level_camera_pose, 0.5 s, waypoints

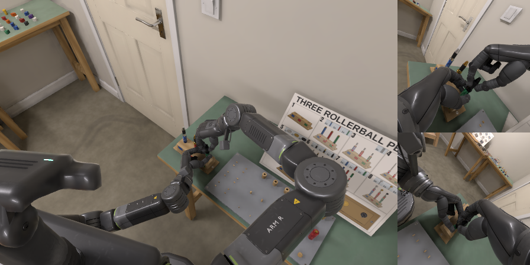R -6 767 520, 1 100 -1, -94 1 35, 4, tips 15 37 124, 24 57 125, 6 55 125, -10 41 58, -22 41 53. L -10 808 519, 80 31 52, 55 0 -84, 9, tips 15 -33 124, 24 -57 125, 6 -58 126, -10 -43 56, -22 -42 51. Base. Camera 868, -4 79 61, 100 5 0
R498692380501600499406501535004t500500500i500500500m500500500r500500500l500500500 L498702380580531552555500416009t500500500i500500500m500500500r500500500l500500500 B500500500

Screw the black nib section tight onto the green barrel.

R498692380500600500447500585000t502512496i499496498m500495497r500500499l500501498 L498702380580531552554500416000t500490497i499504499m500509496r500501500
